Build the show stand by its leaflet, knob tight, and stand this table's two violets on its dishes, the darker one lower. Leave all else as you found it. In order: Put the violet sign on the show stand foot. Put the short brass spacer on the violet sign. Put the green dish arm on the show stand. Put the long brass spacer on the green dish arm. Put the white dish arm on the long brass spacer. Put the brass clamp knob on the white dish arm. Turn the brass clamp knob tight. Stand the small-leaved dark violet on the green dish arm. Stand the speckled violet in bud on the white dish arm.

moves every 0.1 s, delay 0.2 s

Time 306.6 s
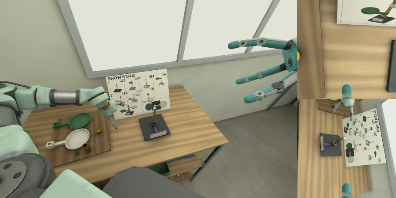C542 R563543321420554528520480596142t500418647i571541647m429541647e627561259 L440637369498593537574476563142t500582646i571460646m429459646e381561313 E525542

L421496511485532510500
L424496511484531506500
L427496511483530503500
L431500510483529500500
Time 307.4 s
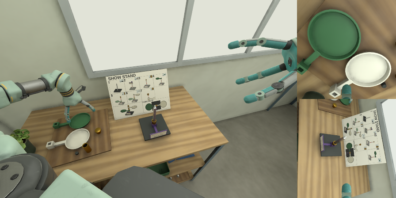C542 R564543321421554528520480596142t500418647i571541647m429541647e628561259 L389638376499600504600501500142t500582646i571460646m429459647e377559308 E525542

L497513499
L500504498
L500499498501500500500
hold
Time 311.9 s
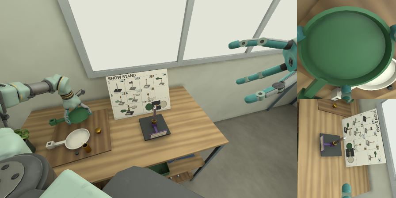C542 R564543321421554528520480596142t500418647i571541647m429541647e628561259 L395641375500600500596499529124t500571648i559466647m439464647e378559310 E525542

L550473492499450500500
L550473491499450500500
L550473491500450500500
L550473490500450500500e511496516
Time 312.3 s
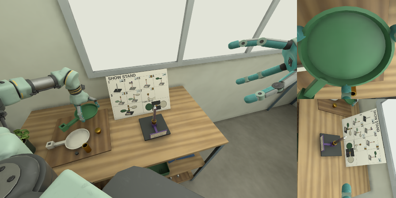C542 R564543321421554527520480596142t500418647i571541647m429541647e628561259 L410633373500600500569500572124t500571648i559466647m439464647e379558310 E525542

L550473490500450500500e513494518
L550473491499450500500
L550473491499449500500
L550474491499449500500m539525498
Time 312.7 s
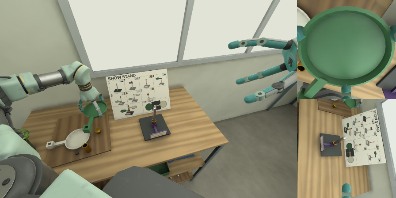C542 R563543321421554528520480596142t500418647i571541647m429541647e628561259 L429624370500600500509500600124t500571648i559466647m439464647e382557315 E525542

L550474491500450500500
L550474491500450500500
L550473491500450500500
L550473491500450500500
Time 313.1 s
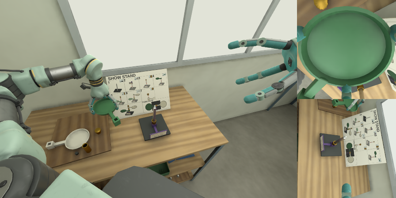C542 R563543321421554527520480596142t500418647i571541647m429541647e627561259 L444616367500600500458499591124t500571647i559466647m439465647e389556322 E525542

L550473490500450500500
L550475491500450500500
L549480491500452499500
L545489492500455499500e535502523
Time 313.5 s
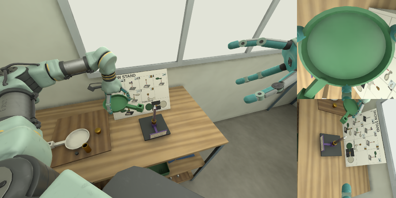C542 R563543321421554527520480596142t500418647i571541647m429541647e627561259 L461608365499600500414499551124t500571647i559466647m439465647e399555331 E525542

L531504493500468499500e525506515
L517515495500482500500
L505516497
hold
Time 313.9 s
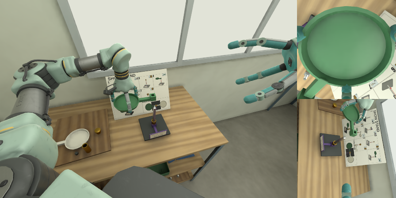C542 R563543321420554527520480596142t500418647i571541647m429541647e627561259 L472608363499600500401499512124t500571647i559466647m439465647e407556336 E525542

L500501499500500499500
hold
Li461523497
hold
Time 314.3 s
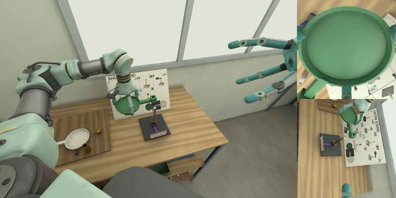C542 R563543321421554528520480596142t500418647i571541647m429541647e627561259 L473610362500600500401500510124t500571647i559466647m439465647e408557336 E525542

L502499494
L504500486501499501500
L506504481501498502500
L506509483
L504514489501499501500
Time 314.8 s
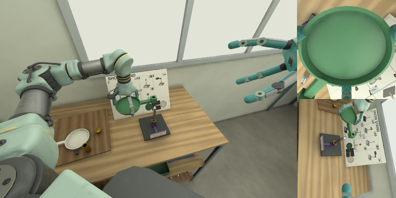C542 R563543321421554527520480596142t500418647i571541647m429541647e627561259 L474611359499600500400499509124t500572647i559466647m439465647e408558336 E525542

L502517494
L500517497
L500517498
L500513499
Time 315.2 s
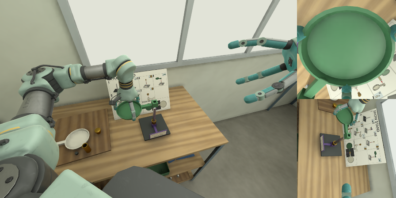C542 R563543321420554528520480596142t500418647i571541647m429541647e627561259 L475617357498600501400497509124t500572647i559466647m439465647e409561337 E525542

L500507498
hold
hold
L500498499
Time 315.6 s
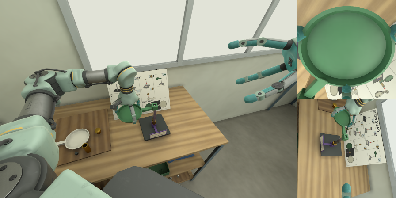C542 R563543321421554527520480596142t500418647i571541647m429541647e627561259 L475621357498600501400498508124t500572647i559466647m439465647e409563336 E525542

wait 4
L500498499
hold
Li462524497m539525498
hold
hold
L500509499
L500520499
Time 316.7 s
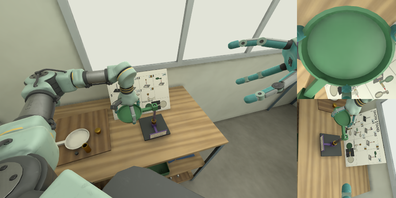C542 R563543321421554527520480596142t500418647i571541647m429541647e627561259 L475621357498600501400498508124t500572647i559467647m440465647e409563336 E525542

L499533498
L500539498
L500543498
L500542499
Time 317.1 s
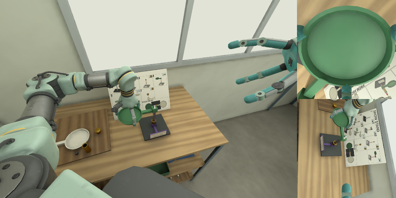C542 R563543321421554528520480596142t500418647i571541647m429541647e627561259 L475628357498600501400498509124t500572647i559467647m440465647e409568336 E525542

L500535499
L500526499
L500517499
L500512498t499470501i461522497m538526498
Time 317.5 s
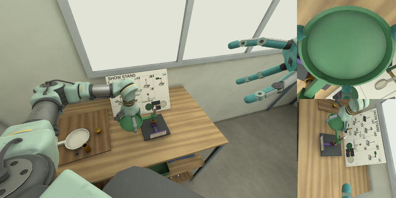C542 R563543321421554527520480596142t500418647i571541647m429541647e627561259 L475644357498600501400497508124t500572647i559467647m440466647e410575335 E525542

L500506498
hold
hold
L499499499
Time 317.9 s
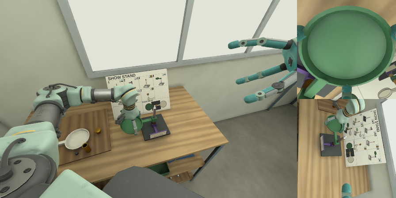C542 R563543321421554528520480596142t500418647i571541647m429541647e627561259 L475647357498600501400498509124t500572647i559467647m439466647e410577335 E525542

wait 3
Lt499477502i471517500m529519501
L500497499t500492502i490506502m510507502
L500489499t500501500i501500500m499500500
L500481499t500502500i501499500m499499500
L499475499t500503500i502499500m498499500
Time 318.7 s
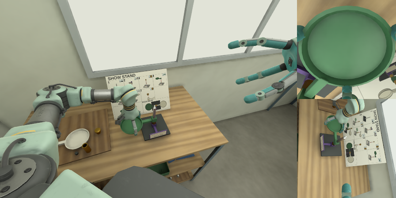C542 R563543321420554528520480596142t500418647i571541647m429541647e627561259 L475647357498600501400498509126t500573647i560467647m438466647e410577335 E525542

L499475498t500503500i502498501m497499501
L500482498t500504500i507496501m495497501
L500490498t500502500i505496500m497498500
hold
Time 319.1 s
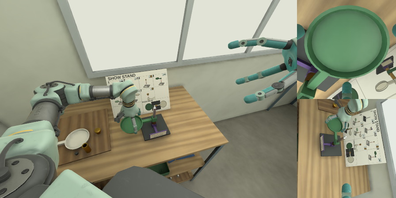C542 R563543321420554528520480596142t500418647i571541647m429541647e627561259 L475639357498600501400498508137t500578647i565463647m433463647e409573335 E525542

Lt500499500
L500499499
Lm500499500
L495497496501503500500t500491500i493504500m507503500
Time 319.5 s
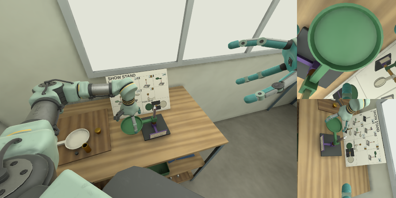C542 R563543321420554527520480596142t500418647i571541647m429541647e627561259 L475638357498600501400498509140t500578647i567461647m432462647e409573335 E525542

L486494491503507500500t500488500i490506500m510505500
L471490483505514500500t500490500i491505500m509505500
L456488475507521501500t500494499i491505499m509505499
L444488468508526502500t500496500i491505500m509505500
L437490465507530502500t500495500i490506500m509505500
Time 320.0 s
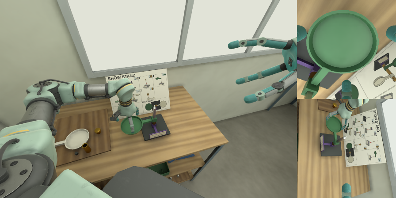C542 R563543321420554527520480596142t500418647i571541647m429541647e627561259 L469637354498600505402497519117t500566647i557467647m442467647e400570330 E525542

L434493463504531503500t500494500i490506500m510506500
L434494464501532503500t500492500i490506500m510505500
L434495464497532503500t500492500i490506500m510506500
L434495465494532503500t500492500i490506500m510506500
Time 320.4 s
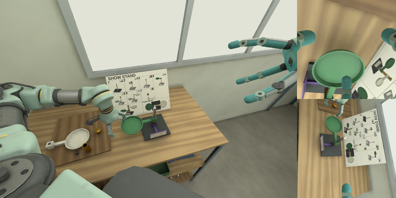C542 R563543321420554528520480596142t500418647i571541647m429541647e628561259 L445634342499599514417492555091t500558647i544475647m456474647e380562312 E525542

L437499466491531502500t500492500i490506500m510506500
L441505469490529501500t500492500i489506500m511506500e478478449
L454514476492523500500t500489500i491505500m510506500e487486465
L473521485495514500500t500488500i495503500m505503500e495496486
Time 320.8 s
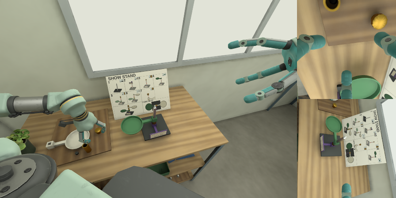C542 R563543322420554527520480596142t500418647i571541647m429541647e628561259 L425633332500600506440495580069t500549647i533481647m466480647e367552290 E525542

L489521493t500488500i497502500m504502500e501503502
L498513497t500498499i496502499m505503499
L500505499t500491497i485508494m515509494
Lt500497500i499501500m501501500
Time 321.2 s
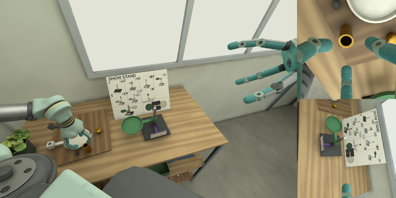C542 R564543322421554528520480596142t500418647i571541647m429541647e628561259 L416641327501600500454500589047t500535647i526485647m474485647e366551286 E525542

Lt500491498i493504497m507504497
L500498498t500499502i507496503m493495503
L501499498t500500501m494496502
L502507499
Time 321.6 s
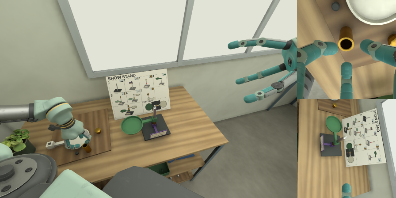C542 R563543321421554527520480596142t500418647i571541647m429541647e627561259 L415641327500600500454500589032t500528645i519489644m482490644e366551286 E525542

L502516498
L502522498
L501523498
L501522499
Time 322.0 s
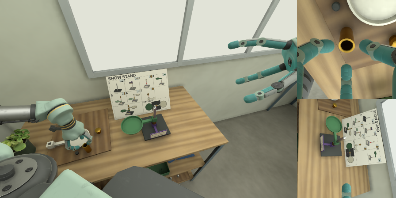C542 R563543322421554528520480596142t500418647i571541647m429541647e627561259 L416646326500600500453500589043t500530646i525486647m475485647e367552289 E525542

L500519498
L501512499
hold
hold
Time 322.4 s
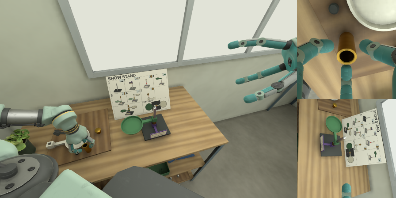C542 R563543322421554527520480596142t500418647i571541647m429541647e627561259 L416652326500600500453500588043t500530646i525485647m475485647e368554292 E525542

hold
Lt500496500i496502500m504503500
L500499499500501500500t500495500i495503500m505503500
Lt500495500i495503500m505503500
Lt500495500i495503500m505503500
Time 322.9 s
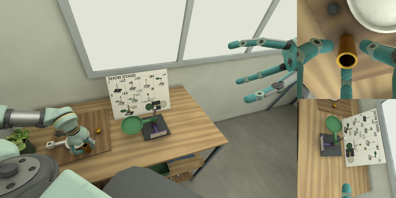C542 R563543322421554528520480596142t500418647i571541647m429541647e627561259 L416653326500600500454500589039t500527646i523486647m477486647e368555292 E525542

Lt500495500i495503500m505503500
Lt500495500i495503500m505503500
Lt500495500i495503499m501500499
L500496498t500496498i493504496m507504496
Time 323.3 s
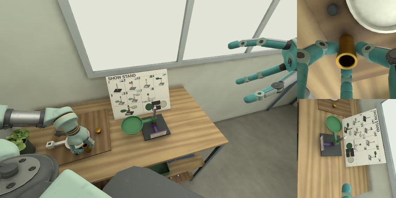C542 R563543322421554528520480596142t500418647i571541647m429541647e627561259 L416653326500600500454500589026t500521647i518490647m482489647e368555292 E525542

L500487498t500487493i482510489m518511489
L502474499500499500500t500484491i478513486m523513486
L509458502i480512488m522512488
L519447507
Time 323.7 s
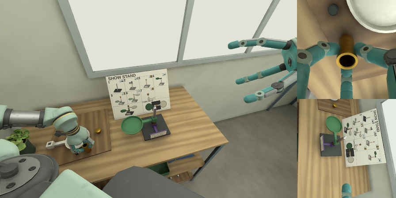C542 R563543322421554527520480596142t500418647i571541647m429541647e628561259 L416650326500600500454500589023t500519646i516491646m483490646e368553291 E525542

L536447514t500483491i477513485m523514486
L550454521t500480490i474514483m525515484
L560462525t500478488i472515480m528516481
L563466527
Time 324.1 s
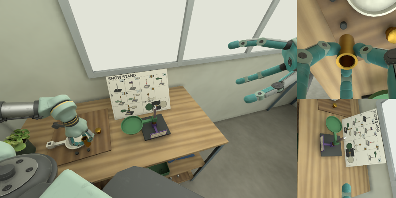C542 R564543322421554528520480596142t500418647i571541647m429541647e628561260 L426633331501600500453500589022t500519646i516491646m484490646e369554295 E525542

L564467527i472515481e541515563
L565467527
L565466526
L565467526
